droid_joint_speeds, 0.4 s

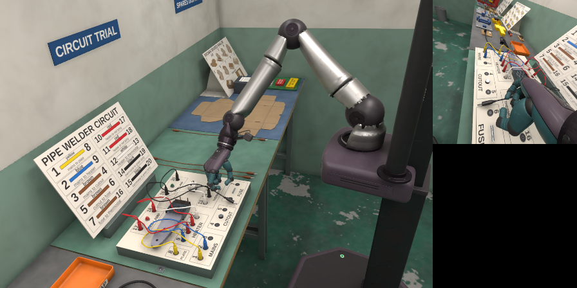R joints 14 52 43 106 15 19 -65, 441 270 864, -23 10 -97, 38 93 0, 10, tips 18 29 106, 18 65 108, 6 43 75, -10 40 66, -22 39 59. Torso joints 684. Base. Camera -59 1083 1591, 46 -73 -50, -86 -50 -7

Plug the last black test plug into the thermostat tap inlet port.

[-0.01, 0.01, 0.00, -0.01, -0.03, 0.04, -0.03, 0.90, 0.000, 0.000, 0.000, 0.000, 0.000, 0.000, 0.000, 0.000, 0.000, 0.000, 0.000, 0.000, 0.000, 0.000, 0.000, 0.000, 0.000, 0.000, 0.000]
